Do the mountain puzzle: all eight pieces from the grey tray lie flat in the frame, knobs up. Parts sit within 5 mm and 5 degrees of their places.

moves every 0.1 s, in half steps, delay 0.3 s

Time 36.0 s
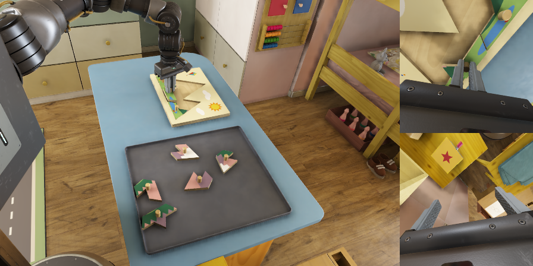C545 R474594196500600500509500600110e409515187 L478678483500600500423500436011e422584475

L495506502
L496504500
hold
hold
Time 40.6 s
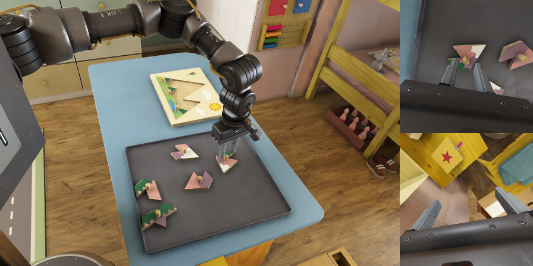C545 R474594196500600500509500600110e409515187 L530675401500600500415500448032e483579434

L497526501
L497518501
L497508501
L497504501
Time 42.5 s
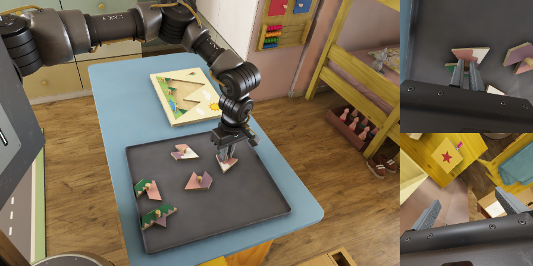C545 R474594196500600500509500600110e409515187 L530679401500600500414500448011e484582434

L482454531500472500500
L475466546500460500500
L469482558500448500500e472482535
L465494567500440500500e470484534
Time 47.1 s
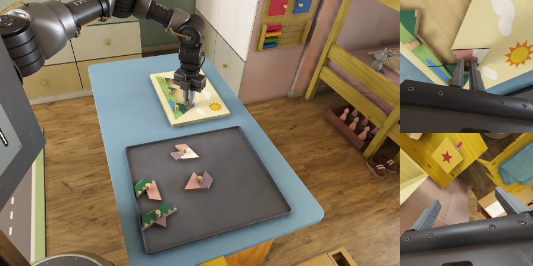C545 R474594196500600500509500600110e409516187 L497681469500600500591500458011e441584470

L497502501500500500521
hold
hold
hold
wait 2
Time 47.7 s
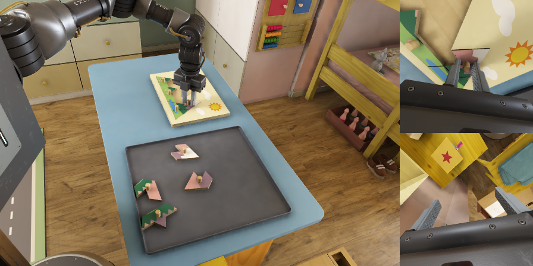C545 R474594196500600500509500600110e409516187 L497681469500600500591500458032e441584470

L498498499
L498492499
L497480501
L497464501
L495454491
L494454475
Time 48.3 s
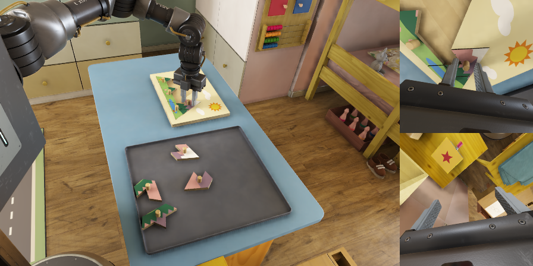C545 R474594196500600500509500600110e409516187 L497680469500600500591500458032e441584470

L493464452500502500500
L492478427
L488492407500504500500
L487498395500504500500
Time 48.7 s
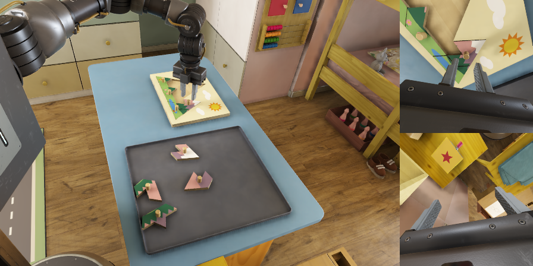C545 R474594196500600500509500600110e409516187 L497670464500600500590500457032e438581471

L485502390500504500500e544494484
L486502388500504500500e554490476
L483502389497504501500
L485502390497504501500
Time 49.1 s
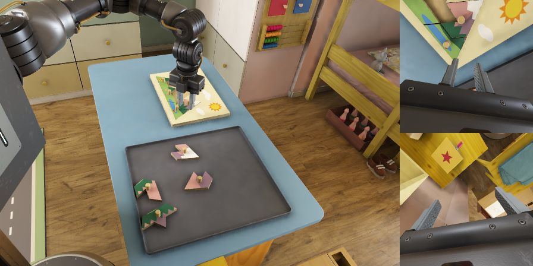C545 R474594196500600500509500600110e409516187 L495669447500600501590500455032e440581470

L485502390497504501500e572492458
L483502389500504500500e584480448
L482500391500504500500
L482500391
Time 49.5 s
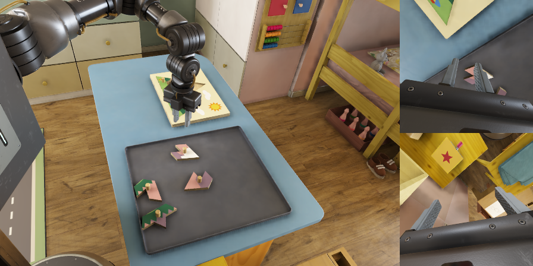C545 R474594196500600500509500600110e409516187 L492669424500600500588500453032e449580466

L482502391499504502500
L482500391
L481502390497504501500e584486406
L481502390498504499500e582474398
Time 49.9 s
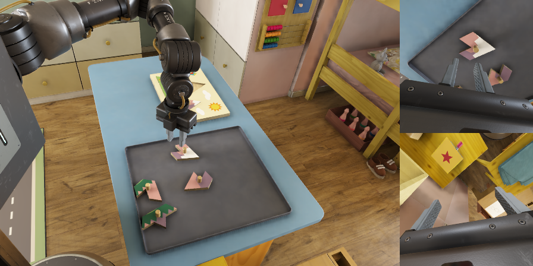C545 R474594196500600500509500600110e409515187 L489669402500600501587500451032e464577455

L481500390500504500500e577482389
L481502390500504500500e568500384
L480506392e557510388
L479516394500504500500e551516383
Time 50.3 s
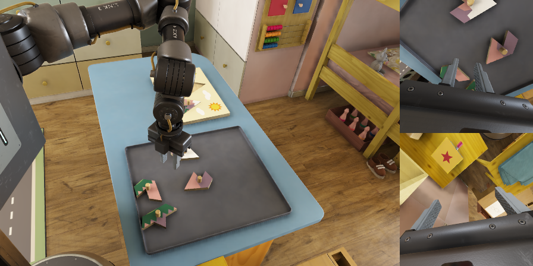C545 R474594196500600500509500600110e409515187 L485669377500600500585500448032e485574431

L481524408e539522394
L485528426498504499500
L490526453
L494518477
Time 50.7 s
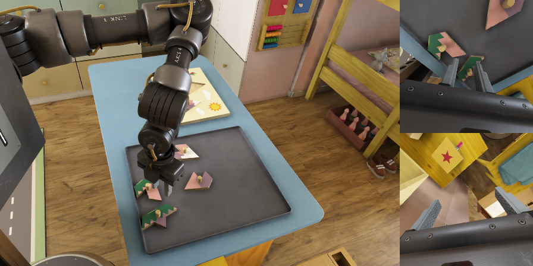C545 R474594196500600500509500600110e409515187 L482671358500600501584500446032e493575413

L495508493
hold
L497502501
hold
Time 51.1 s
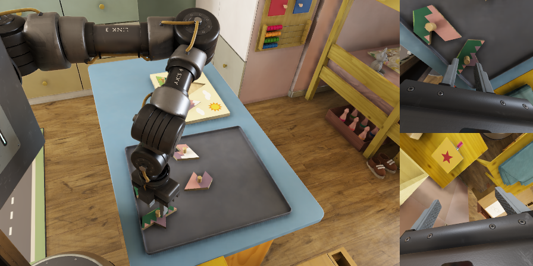C545 R474594196500600500509500600110e409515187 L481675349500600500584500445032e497579400

hold
L499510502
L499520502
L499528502
L499532502
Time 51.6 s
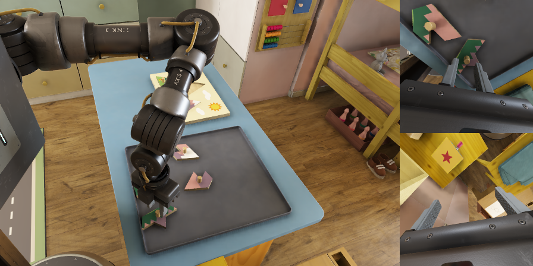C545 R474594196500600500509500600110e409515187 L481675348500600500584499445032e497580400

L498526499500500500500
L497518501
L497508501
hold
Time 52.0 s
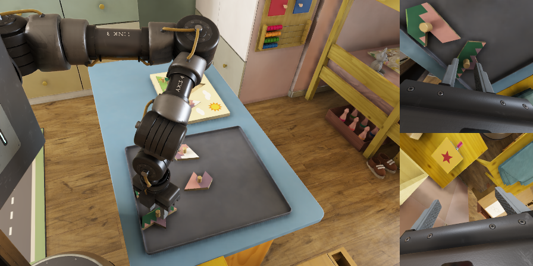C545 R474594196500600500509500600110e409515187 L481681349500600500584500445032e497585400

L497502501
L497502501500500500468
hold
hold
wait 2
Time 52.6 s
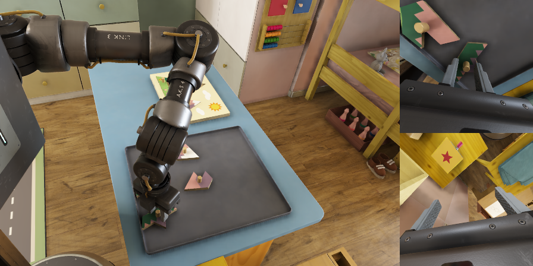C545 R474594196500600500509500600110e409515187 L481682348500600500584500445032e497586400

hold
hold
hold
L497494501
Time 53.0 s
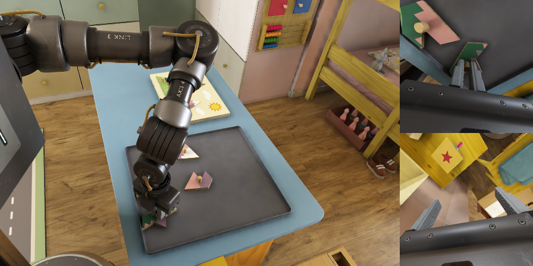C545 R474594196500600500509500600110e409515187 L481682348500600500584500445011e497586400

L497486501
L497468501
L498454504
L499446511500498500500
L502446523500494500500e491450527
L507454550500486500500
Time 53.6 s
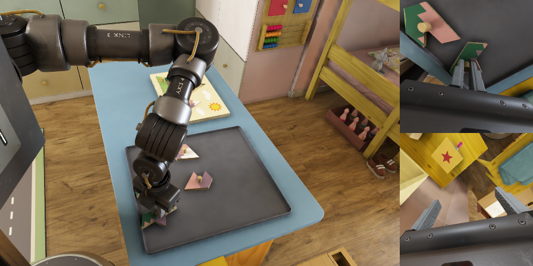C545 R474594196500600500509500600110e409515187 L481679349500600500584500445011e497583400

L510466574500478500500
L513482596500472500500
L516494608500470500500
L513500614500470500500
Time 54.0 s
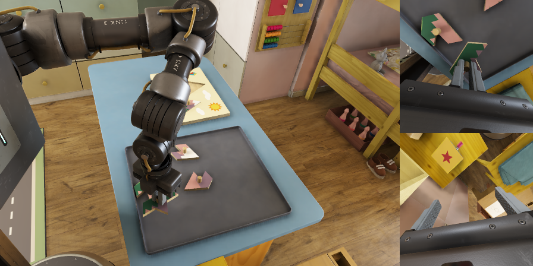C545 R474594196500600500509500600110e409515187 L482668353500600500586500449011e495574406

L513502614500468500500e434500610
L510502610500468500500
L510500612502468501500
L507500613502470501500
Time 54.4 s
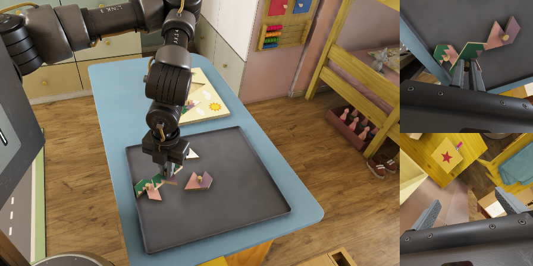C545 R474594196500600500509500600110e409515187 L485666374500600499595500467011e486572430

L509502614501468498500
L506502614501468498500
L504502614500468500500
L502500613500468500500e428506547
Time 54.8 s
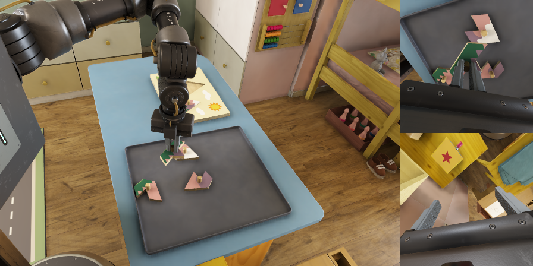C545 R474594196500600500509500600110e409515186 L488666399500600500600500492011e465573454

L503500611501470498500e434504539
L501500612503470499500
L498500613502468501500
L497502615502468501500
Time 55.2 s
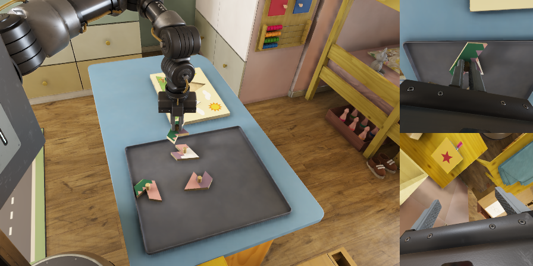C545 R474594196500600500509500600110e409516187 L489666422500600499599500514011e448575466

L496502612501468498500
L494502613501468498500
L494502613501468498500
L492502612502470501500
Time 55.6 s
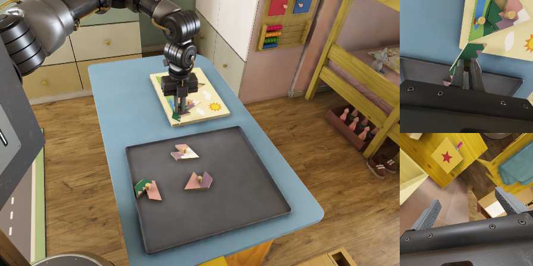C545 R474594196500600500509500600110e409516187 L489666442500600499594501533011e438578471

L492504607502470501500
L492510592502474501500
L493518572503480499500
L496524545503488499500
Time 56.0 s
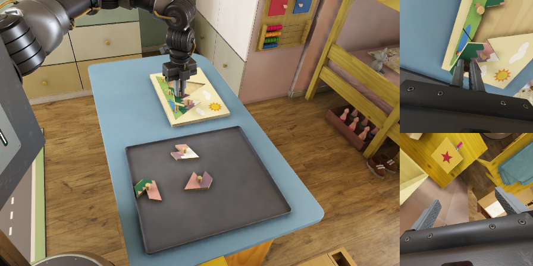C545 R474594196500600500509500600110e409516187 L488666467500600499583501555011e428581474

L496526522
L499520506
L499514502
hold
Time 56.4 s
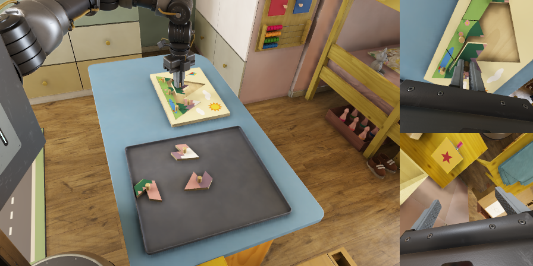C545 R474594196500600500509500600110e409516187 L487670480500600500576500565011e428582474

hold
hold
L496508498498498499500e516492495
L496516498
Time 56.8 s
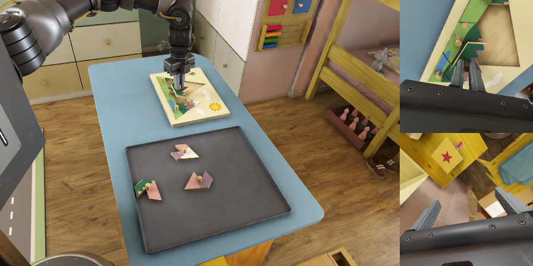C545 R474594196500600500509500600110e409516187 L487672481500600500576500565011e429582474

L498524499
L500530500
L497526501
L497518501
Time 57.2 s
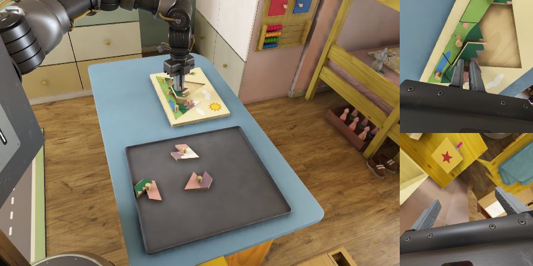C545 R474594196500600500509500600110e409515186 L487674481500600499575500566011e429581474

L497512501
L498512499
L496512498
L496512498
